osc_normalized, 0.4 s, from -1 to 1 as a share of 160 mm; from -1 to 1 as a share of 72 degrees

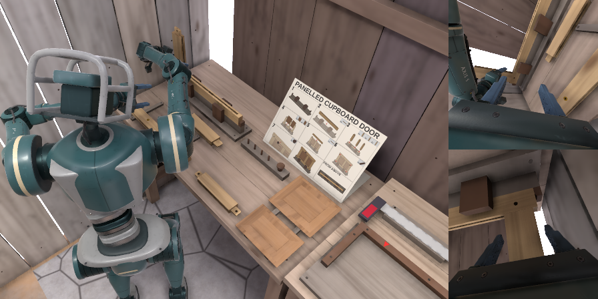R 708 -306 158, 38 -70 -61, 88 48 0, 85. L 453 -142 192, 50 -77 -40, -32 27 -91, 67. Base. Camera -730 -200 1170, 64 -14 -75, -21 -98 1

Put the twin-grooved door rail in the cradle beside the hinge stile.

[-0.019, 0.031, 0.011, 0.000, 0.000, 0.000, -0.54, 0.000, 0.000, 0.000, 0.000, 0.000, 0.000, -0.22, 0.000, 0.000, 0.000]
